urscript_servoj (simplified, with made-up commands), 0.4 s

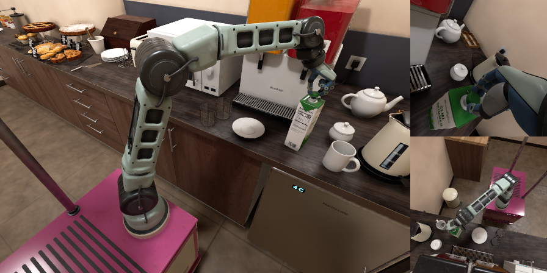R joints 35 14 0 77 -19 56 33, 785 -487 1108, 1 0 -100, 46 -89 0, 20, tips 12 22 104, 20 55 105, 5 56 105, -8 34 48, -18 34 44. Camera 52 -503 1462, 62 40 -67, 55 -84 0
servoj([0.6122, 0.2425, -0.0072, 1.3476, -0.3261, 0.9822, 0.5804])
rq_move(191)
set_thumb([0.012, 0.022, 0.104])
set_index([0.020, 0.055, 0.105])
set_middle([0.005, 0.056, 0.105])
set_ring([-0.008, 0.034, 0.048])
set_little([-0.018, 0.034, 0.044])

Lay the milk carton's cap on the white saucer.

servoj([0.6394, 0.1513, 0.0578, 1.4151, -0.1980, 0.9479, 0.3305])
rq_move(237)
set_thumb([0.014, 0.037, 0.100])
set_index([0.019, 0.047, 0.103])
set_middle([0.005, 0.048, 0.102])
set_ring([-0.008, 0.035, 0.047])
set_little([-0.018, 0.035, 0.043])
